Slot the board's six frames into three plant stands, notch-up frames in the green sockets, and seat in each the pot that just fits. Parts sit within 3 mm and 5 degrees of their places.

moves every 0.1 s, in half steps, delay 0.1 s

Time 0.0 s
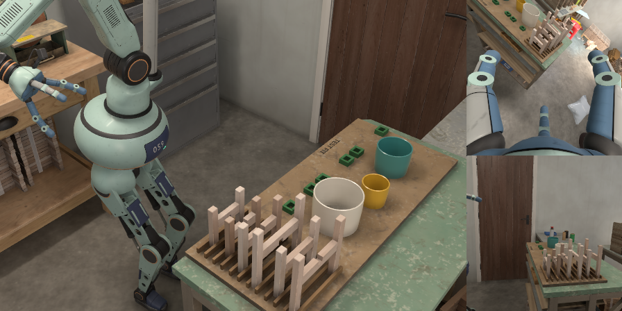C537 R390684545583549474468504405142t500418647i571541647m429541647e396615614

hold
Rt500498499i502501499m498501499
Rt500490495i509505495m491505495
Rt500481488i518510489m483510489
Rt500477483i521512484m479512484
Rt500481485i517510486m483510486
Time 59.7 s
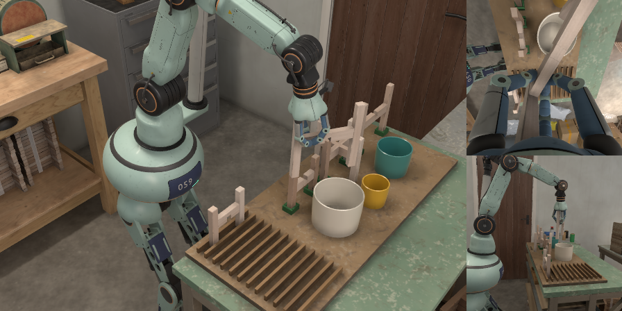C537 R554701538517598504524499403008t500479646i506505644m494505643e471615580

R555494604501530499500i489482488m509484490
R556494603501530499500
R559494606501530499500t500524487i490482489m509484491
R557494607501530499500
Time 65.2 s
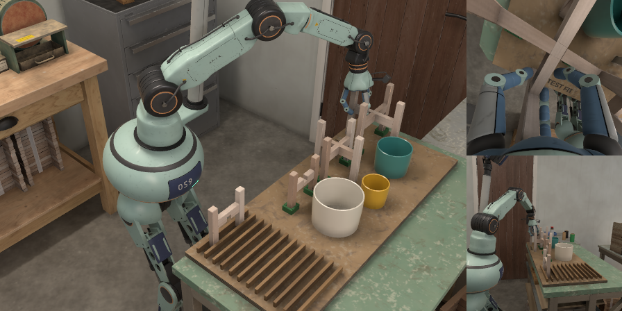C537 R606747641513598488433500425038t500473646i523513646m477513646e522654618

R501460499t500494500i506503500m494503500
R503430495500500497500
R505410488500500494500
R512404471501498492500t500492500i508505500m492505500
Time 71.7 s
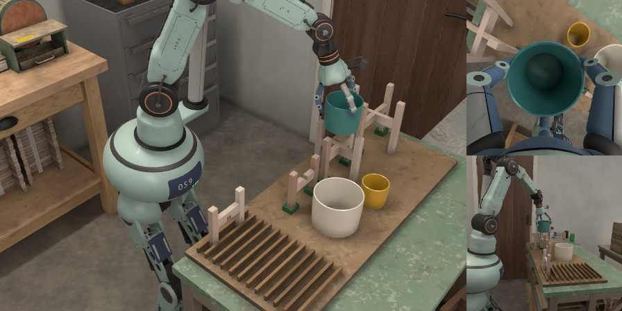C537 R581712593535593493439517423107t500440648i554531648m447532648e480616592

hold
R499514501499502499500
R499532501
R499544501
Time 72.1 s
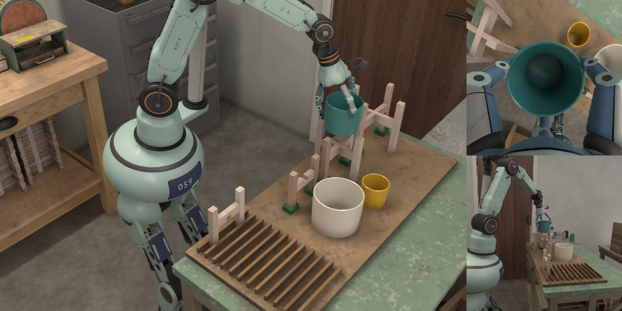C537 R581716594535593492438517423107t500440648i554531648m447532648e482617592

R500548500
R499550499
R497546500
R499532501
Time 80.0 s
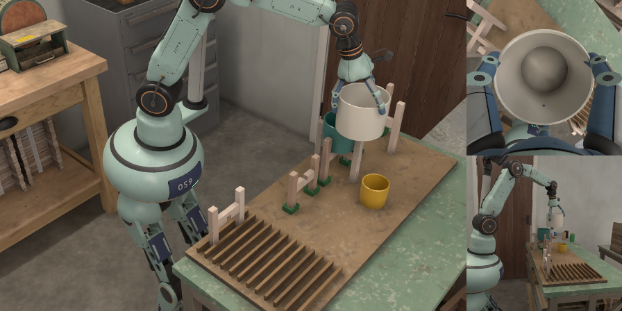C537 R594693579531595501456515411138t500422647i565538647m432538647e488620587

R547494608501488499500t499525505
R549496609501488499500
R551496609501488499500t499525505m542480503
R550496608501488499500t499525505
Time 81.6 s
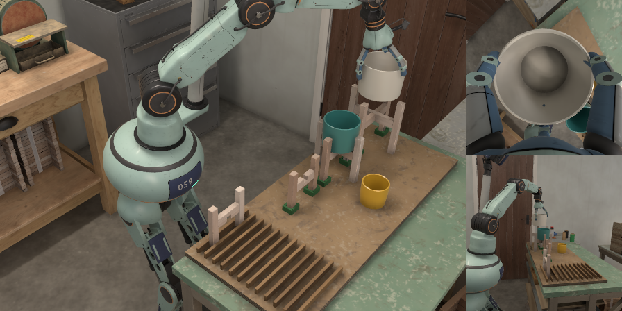C537 R617701633531595507472516405138t500422647i565537647m432538647e513640608

Rt498525505
R499498499t498525505
R497510500500502500500t498526505
R497524500t498526505
R497536500t498526505
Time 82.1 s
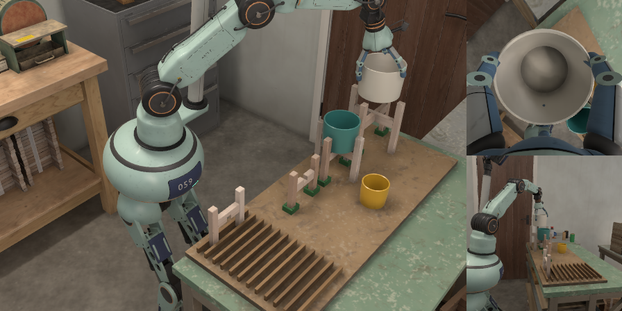C537 R617704633531595507471516406138t500422647i565537647m432538647e513640608

R497544500t498525505
R497548500t498525505
R500546500t498525505
R500540500t498526505
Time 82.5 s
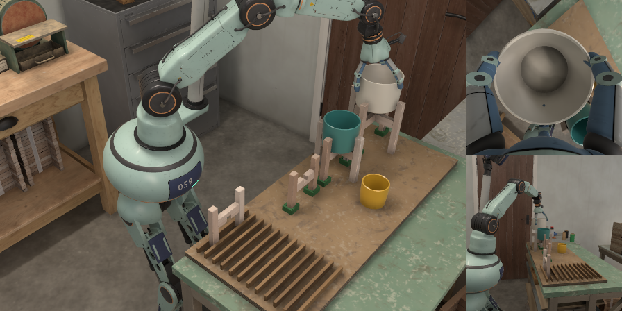C537 R617716633531595507471516406138t500422647i565537647m432538647e514641608

R497538500t498526505
R497526500t498525505
R499514501t498525505m540480503
Rt498525505
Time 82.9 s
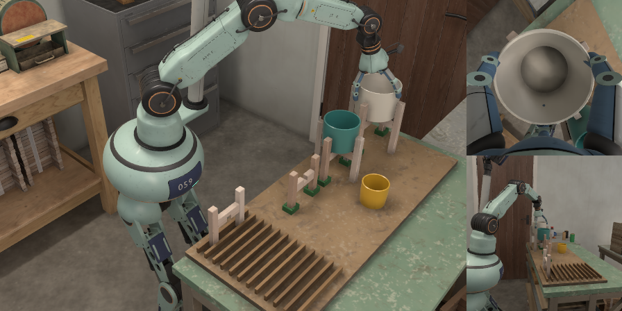C537 R617721633531595507471516406138t500422647i565537647m432538647e515642608

Rt498526505
R500500500t498526505
R500500500500500500500t498526505
R500504500t498519504i473483504m530485504
R500502500t499506502i491494503m510495503
Rt500499500i501500500m499501500
Rt500497500i502501501m497502500
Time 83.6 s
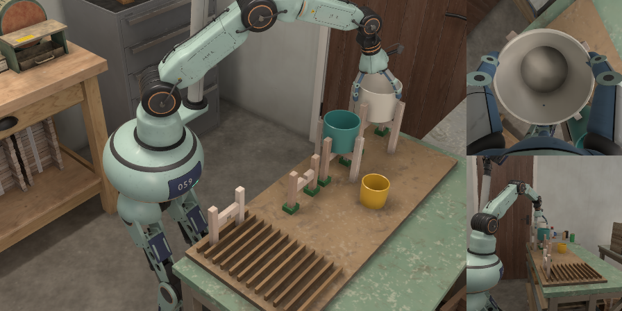C537 R617721633531595507471516406142t500418646i569539647m430539647e515642608

Rt500496499i503502500m496502499
R500500500t500487493i512507494m489507493
Rt500485491i513508492m491506494
Rt500492495i510506493m493505495
Rt500499499i503502497
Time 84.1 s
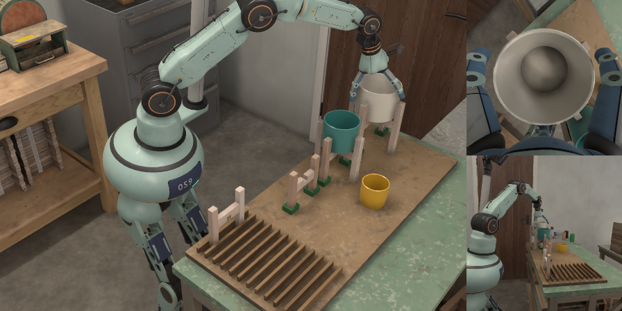C537 R617721633531595507471516406142t500405639i581546640m421545641e515642608

hold
Rt500502501
R499498499t500503502i498499502m501499501
R495484497
R488468489500498500500t500505503i496498503m504498503
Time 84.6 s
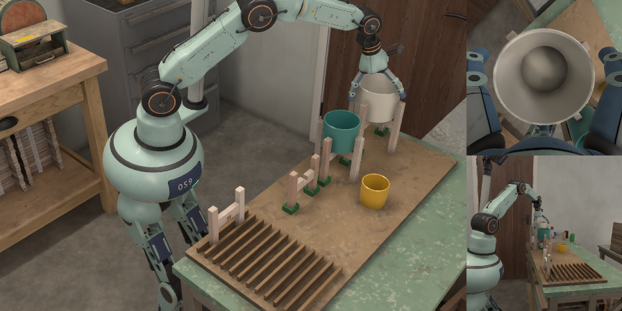C537 R617721633531595507471516406142t500408641i580546640m420546641e514641607

R469464471500494500500t500502501i497499501m504498502
R448468450499490501500t500508504i489494505m512494506
R432480435497486503500t500503502i496498503m505497503
R425494430497482503500t500508503i494497503
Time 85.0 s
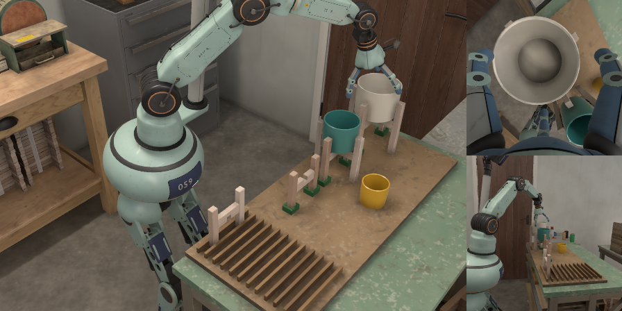C537 R609713625530595508476515404142t500414644i573542644m427542645e505631601

R422502427497478503500t500501501i497498502m503499501
R424504429496476504500t500507501i493496501m506496501
R422506427494476502500t500507501
R424506429494476502500t500503502i492495503m508495503
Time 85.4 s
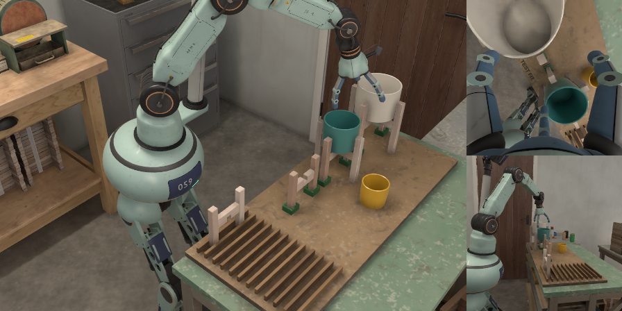C537 R590714608528596510495512401138t500422646i566538647m433538647e491622594

R424506429496476504500t500501500i496498500m504498500
R426506429496478504500t500509500i496498500
R424506426496476504500i499499499m501500499
R424506429496476504500t500510499i498499499m507496499
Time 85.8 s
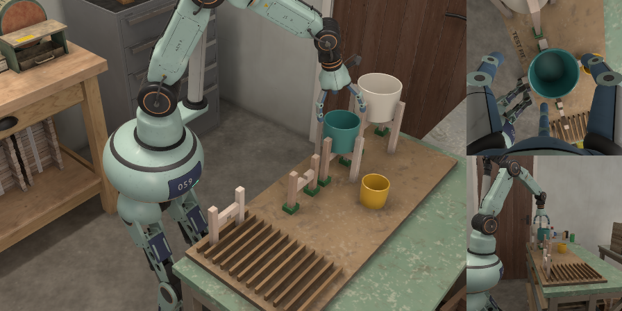C537 R575715594525596511510509401127t500428647i561535647m438536647e479616588

R424506429496476504500t500506499i497498499m503498499
R424506429496476504500t500507500i492495500m507496500
R425506427496476504500t500506500i496498500m504498500
R426506429494476502500t500506500i491495500m509495500
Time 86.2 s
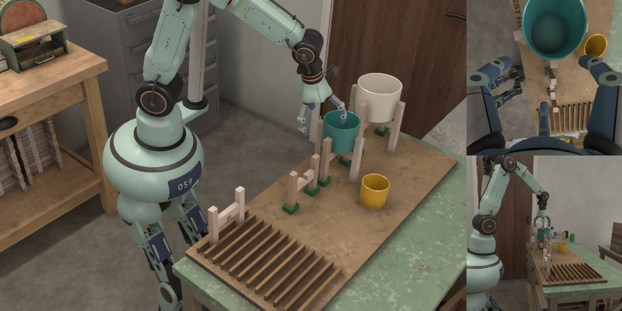C537 R559716578521597513528507404112t500438647i556532647m444532647e469613586

R425506427494476502500t500506500i496498500m504498500
R424506429496476504500t500506500i492495500m508495500
R424506429496476504500t500506500i495497500m504498500
R425506427494476502500t500506500i491495500m509495500
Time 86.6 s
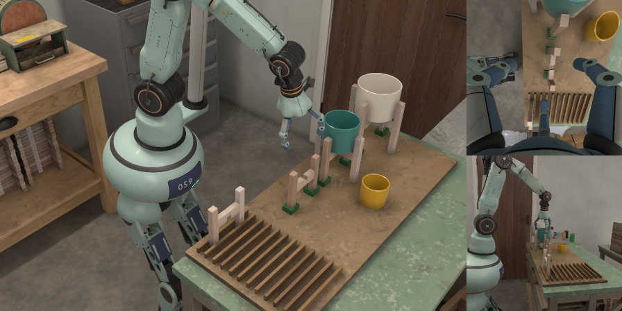C537 R542718562518597514545504411096t500445647i549528647m451528647e462611586

R425506427493476504500t500506500i496498500m504498500
R425506427493476504500t500506500i496498500m508495500
R425506427496478504500i496498500m504497500
R424506426496476504500t500504500i491495500m509495500
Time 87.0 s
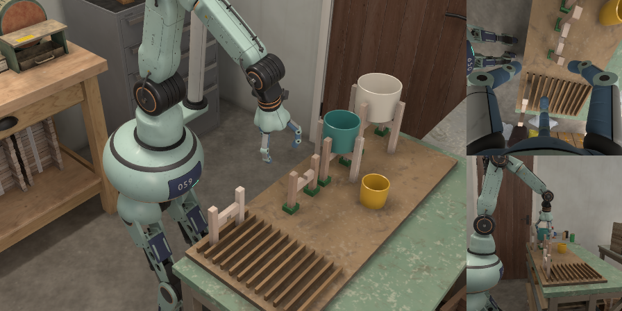C537 R525719546515598513560501420081t500453647i543525647m459524647e459611585

R424508426496478504500t500505500i491495500m504498500
R424508426496480504500t500510500i492495500m505498500
R425506427494484502500t500505500m505497500
R425508427494486502500t500509500i496497500m509495500
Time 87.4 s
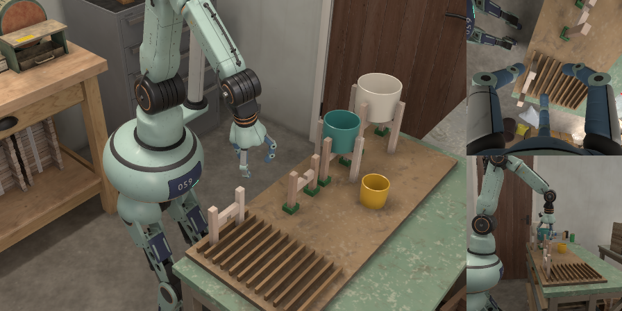C537 R509720530512599512572500430064t500460647i534520647m464521647e459611582

R425516427t500505500i496497500m505497500
R430524433498496504500t500505500i495498500m505497500
R449538449t500505500i495498500m505497500
R469548468t500505500i495498500
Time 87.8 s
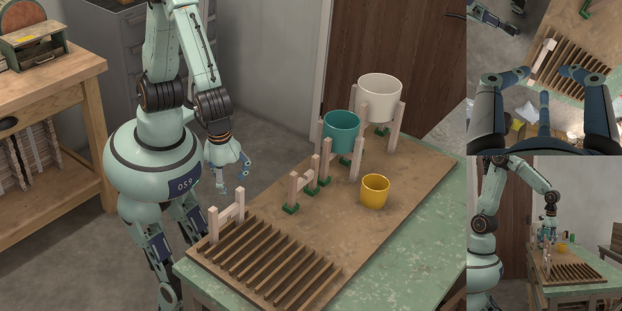C537 R493724515510599512576500434051t500467647i529517647m471517647e460613574

R487546485499500501500t500505500i496497500m504497500
R496534496t500505499i493496498m507496498
R500524500t500510497i487492495m513492495
R501514501t500500501i499500500m500501500
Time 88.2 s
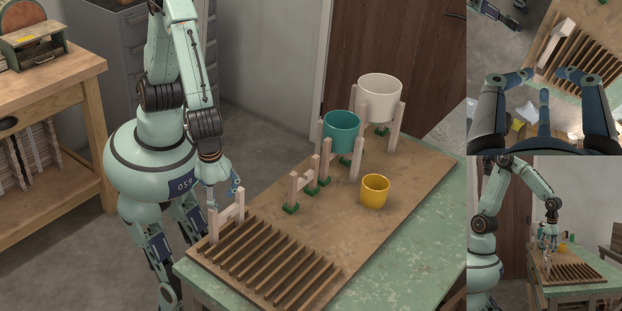C537 R490733513509599511576500435036t500474646i523513646m478513646e461615569

Rt500497501i503502502m496502502
hold
hold
hold
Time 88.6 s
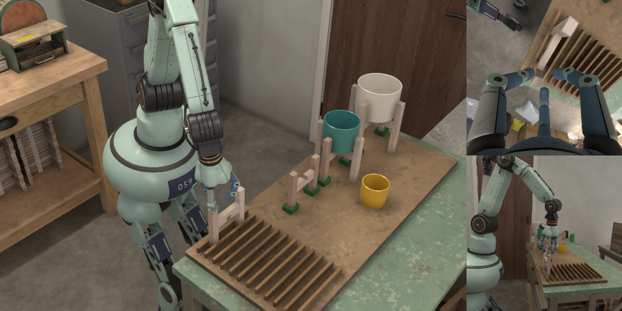C537 R490735513509599511576500434037t500473647i523513647m477513647e462615568

R502514496
R503532495
R503552497
R500562500
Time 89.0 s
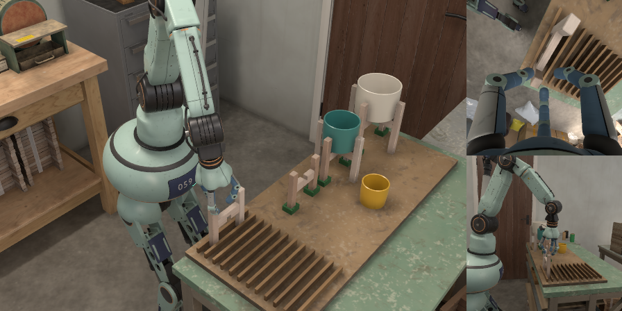C537 R491739512509599511576500434038t500472646i523514647m477513647e463617564

R499560501
R500552500t500505500i497498500m503498500
R500540500t500505498i493496497m508496497
R500526500t500504500i497498500m503499500
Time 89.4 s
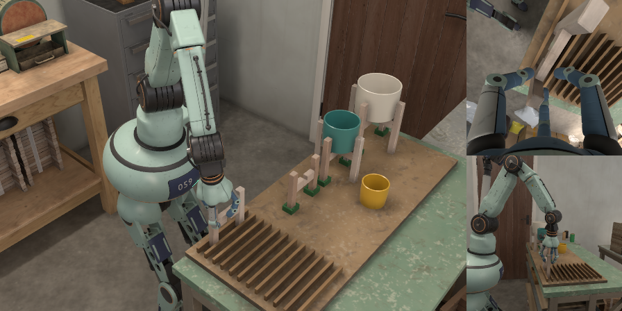C537 R490752512509599511575500434032t500476646i520512646m479512646e466622557

R500514500t500505498i493496497m508496497
Rt500500501i501501501m498501501
Ri502501501m498501501
Rt500497501i498499501m501499501
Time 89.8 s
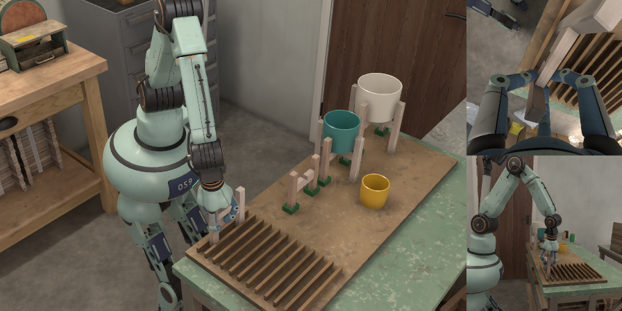C537 R490754512509599511576500434026t500478646i517510645m483511646e467622555

Rt500499500i499499500m501499500
Rt500509497i490494495m511494495
Rt500504500i497498500m503498500
Rt500505501m500500501
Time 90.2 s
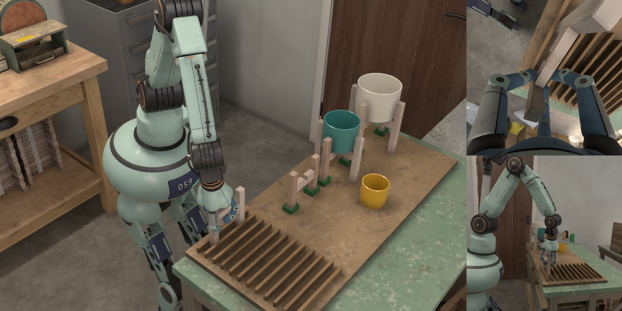C537 R490754512509599511575500434019t500479646i514508644m486509645e467622555

Rt500500501i503501501m498500501
Rt500508496i492494495m509493494
Rt500516491i482488488m519487487
R500498500t500520489i478486485m523485484
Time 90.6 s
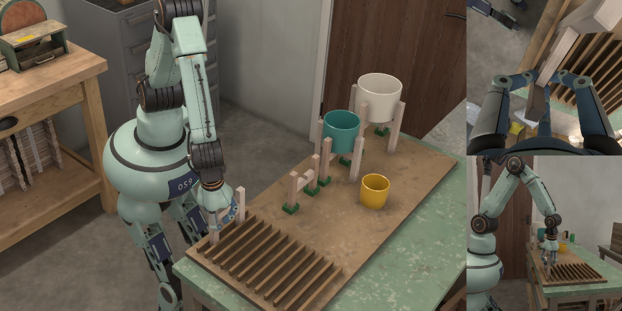C537 R490754512509599511575500434011t500480646i507507642m493508642e467622555

R500488500t500520489i484488488m516487488
R500476500t500522489i488488491m513487491
R500464500t500522488m512486491
R500460500i488487491
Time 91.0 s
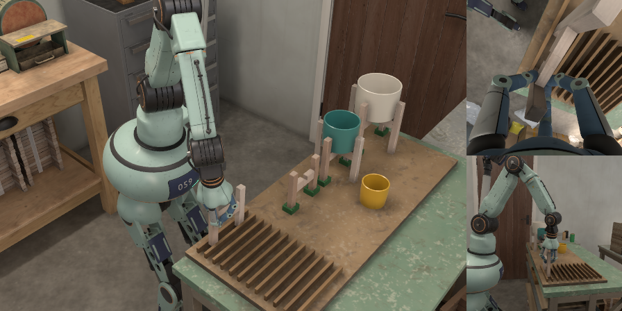C537 R490748512509599511575500434009t500481646i506507642m494508642e466620559

R500464500
R500472500i489486490m511485490
hold
R499496499
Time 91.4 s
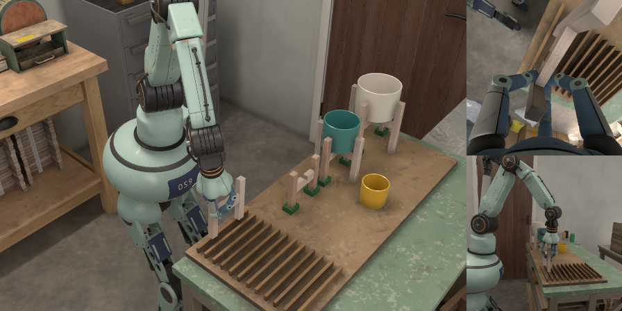C537 R490744512509599511575500434009t500480646i506507642m494507643e464618563

Rt500521489i490485490m510484490
R500500500
R501496501
R503478503500504500500t500522488m509484491
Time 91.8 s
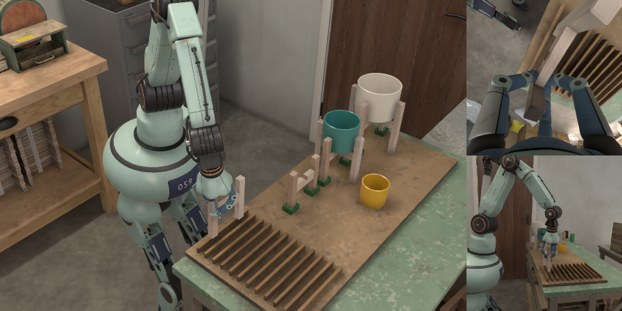C537 R490743512509599511575500434009t500480646i506506642m494507642e464618563

R505456506500508500500
R517432517501520499500i491485491m508484491
R532414530501536499500
R551414548501548499500
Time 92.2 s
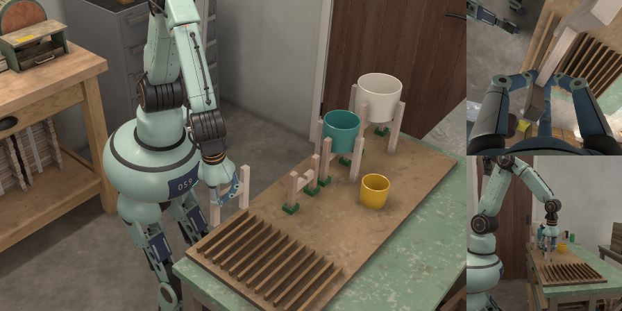C537 R494730516511599509564500423009t500480646i506506642m494506642e460614574

R564426563503554497500i492485492m508484492
R574438571503558497500
R579450574503560497500
R582462577503558497500t500522489i485489488m516488487
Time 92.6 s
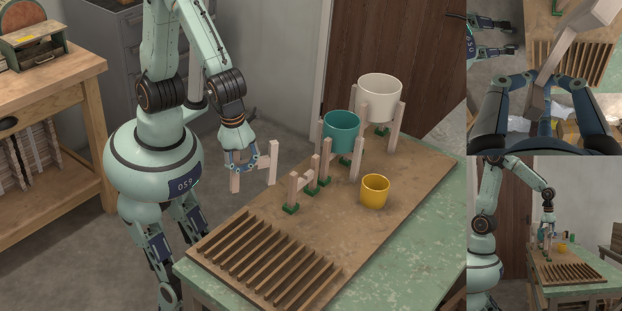C537 R510716530515599504527500404009t500479646i506506643m494506643e455610588

R587470583502558496500
R587484583502558496500
R586498582502558496500
R586520579502558496500
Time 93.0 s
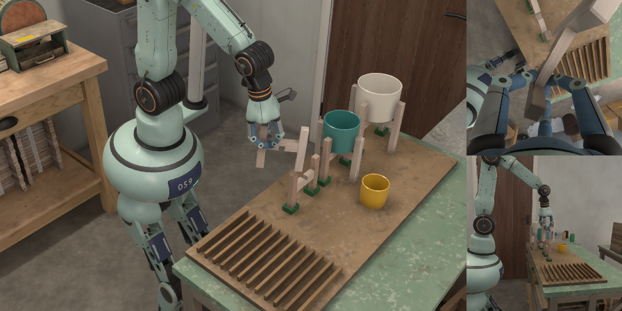C537 R529711548517598497483500401009t500480646i506506643m495507642e452609591

R578546573502558496500
R563578559500556494500
R544598544499550496500
R527602527500540497500
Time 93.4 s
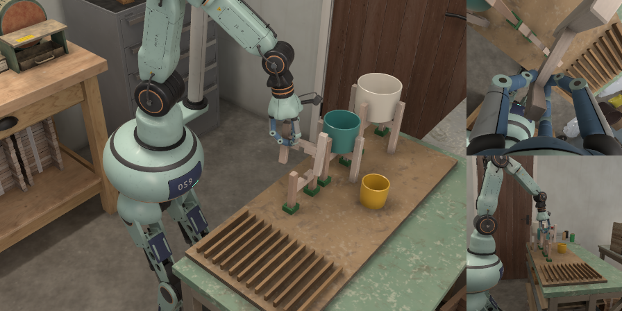C537 R542726561517598490445501417009t500480646i506506643m495507642e464612587

R512594513500528497500
R504572504500514497500
R500548503
R500530500
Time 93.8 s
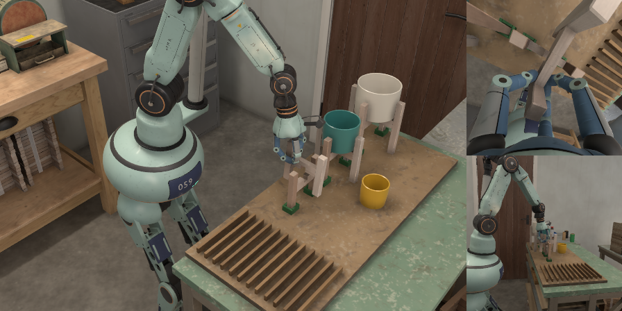C537 R544742563516598488435501424009t500480646i506506643m495507642e476616584

R500516500
R500508500500500500500
R499504501
R500502500
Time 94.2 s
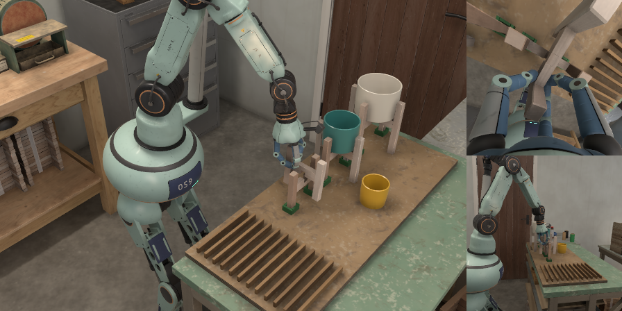C537 R544744563516598488434502424009t500480646i506506643m495507642e478616583

R500502500
hold
hold
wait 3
R499502499499500496500
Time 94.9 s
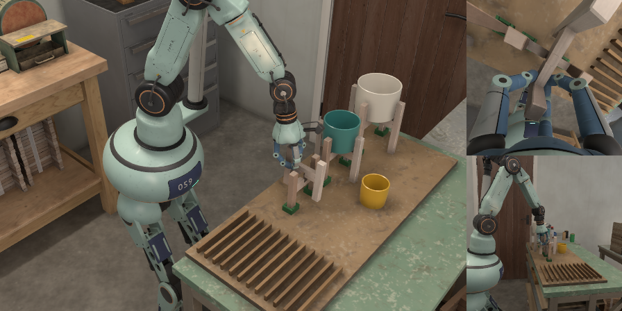C537 R544745563516598488435502424009t500480646i506506643m495507642e478616583

R499506499499500493500
R497516500499500496500
R500526500
R500534500
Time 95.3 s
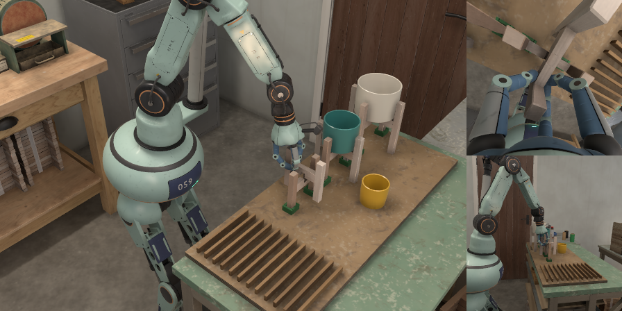C537 R543747563519597487435503424009t500480646i506506643m495507642e480617583

R500536500
R500528500
R500518500
R500508500
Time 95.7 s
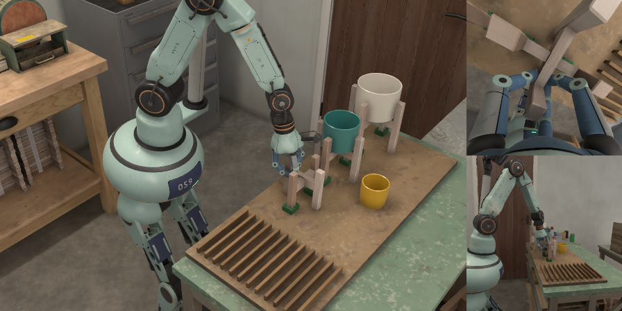C537 R543754563519597487435503424009t500480646i506506643m495507642e485620581

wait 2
Rt500511495i492494494m508493494
R500500500t500499500i499500500m501500500
Rt500498500i502501500m498501500
R499500501i501500500m499500500
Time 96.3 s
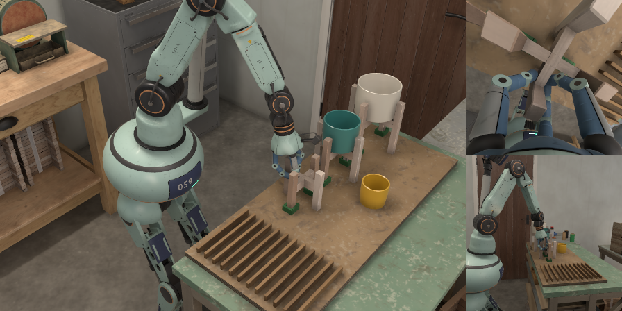C537 R543754563519597487435503424012t500478646i506507643m494508643e485620581

R494500505t500499500i502501500m498501500
R491500508i501500500m500500499
R490500509t500493500i512505502m489505502
R490500509t500492500i513505503m487504503
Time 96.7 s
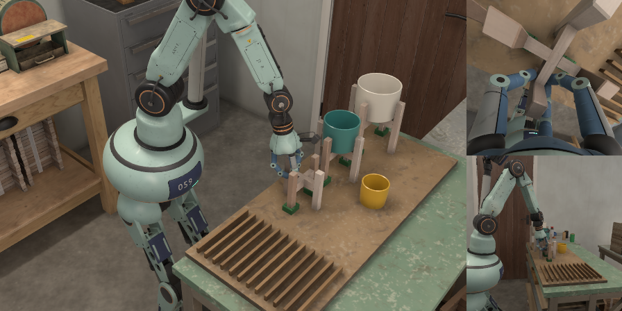C537 R542754564519597487435503424016t500476647i509508643m492509643e484619582

R494500505t500494500i512505503m487504504
Rt500501500i508503502m492502502
Ri506502501
Rt500503500i505502501
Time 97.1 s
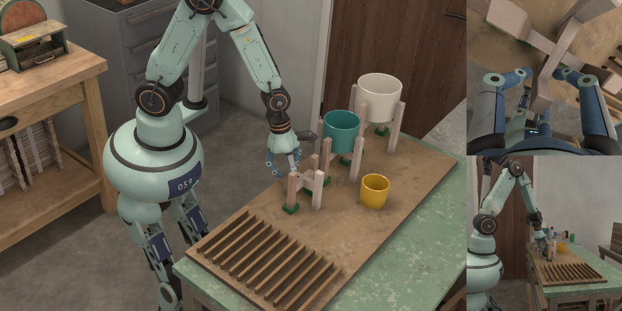C537 R541754565519597487435503424038t500472647i523513646m478513646e483619582

R500496500m499500500
R500478500
R500454500
R499426501i499500500
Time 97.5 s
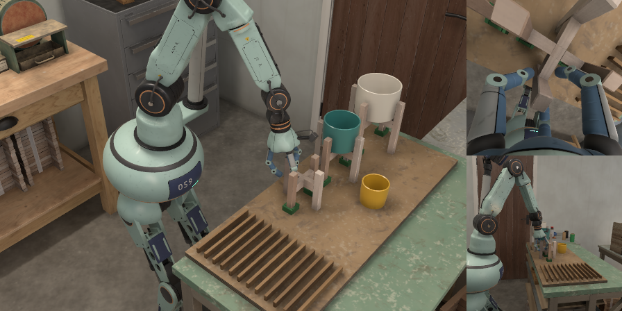C537 R541751565519597487435503424039t500473647i526514647m477513646e479617583

R501408499t500498500i500501499m497501500
R509418489501498499500
R521438476500496497500t500494500i504502500m494503500
R544460447500492494500i504502500m495503500
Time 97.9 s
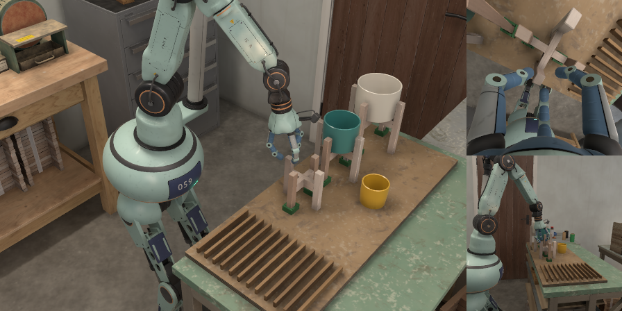C537 R542733564520597488436504424042t500471647i525515646m475514646e467612586

R566480423502490490500t500494500i505503500m495503500
R582502417504488489500t500493500i506504500m494504500
R593512421504486486500i505503500
R605518444502486485500t500492500i507504500m493504500
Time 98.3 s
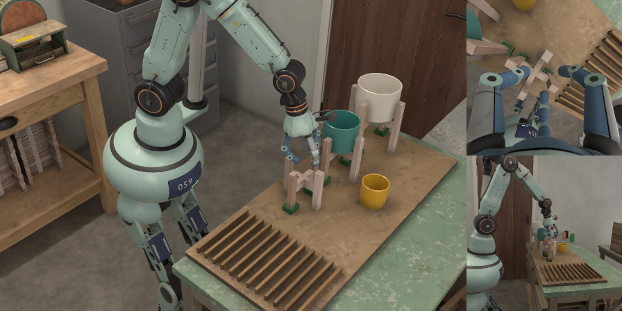C537 R558730548528596492442510419058t500463647i532518646m468518646e478617579

R615518473502486485500t500495500
R619518504502486485500t500491500i508505500m492505500
R616518528502486485500t500495500i505503500m495503500
R612518548502486485500t500491500i509505500m491505500
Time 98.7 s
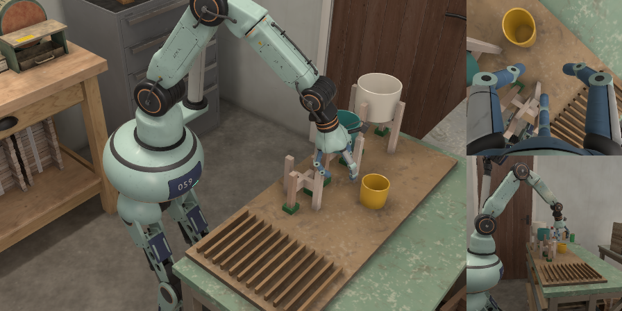C537 R582734544538592498452517414075t500454647i539523647m461523647e494627573

R601518557502486487500t500495500i505503500m495503500
R579522553502490490500t500492500i507504500m493504500
R557528540502494493500
R530532522t500495500i505503500m495503500
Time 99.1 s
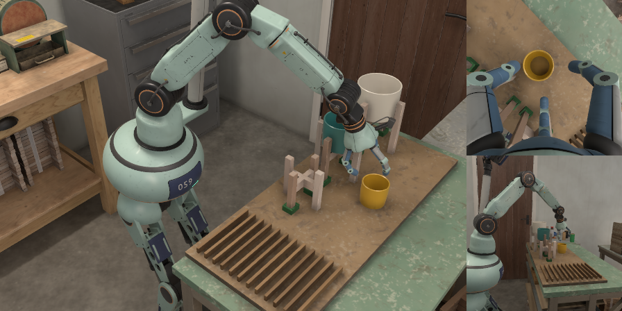C537 R602738555545589503461522411091t500446647i546527647m454527647e504635574

R509534508500500497500t500497500
R500528503
R499516501
hold
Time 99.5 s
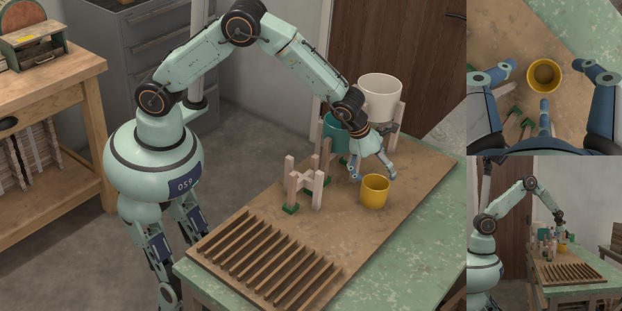C537 R604745557546589503462523410099t500442647i550529647m450529647e507638574

R500502500
hold
hold
R499520501
R499542501
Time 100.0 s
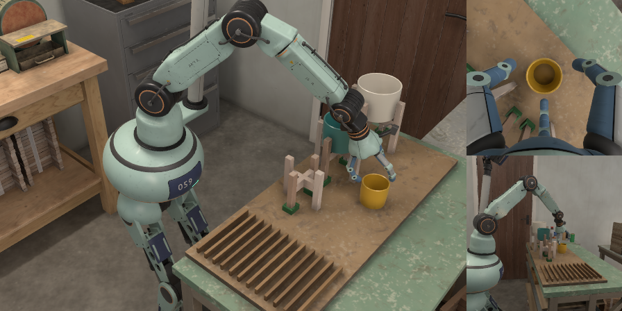C537 R604745557546589503462523410099t500442647i550529647m450529647e508638574

R500558500
R500562500t500505500i496498500m504498500
R500552500t500507500i493496500m507496500
R500536500t500504500i497498500m503498500
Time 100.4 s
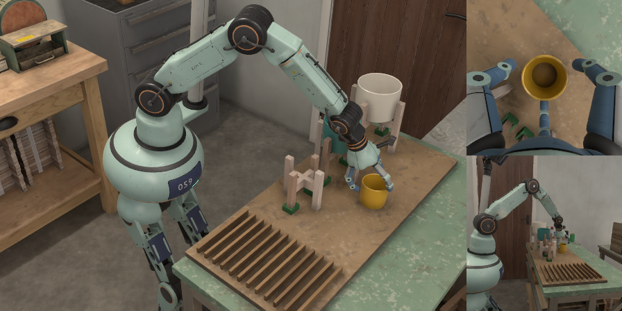C537 R604758557546589503462523410095t500445647i548528647m452528647e512644572

R500518500t500506500i492495500m508495500
Rt500499500i501500500m499500500
Rt500502500i494496500m506496500
Rt500505500i501500500
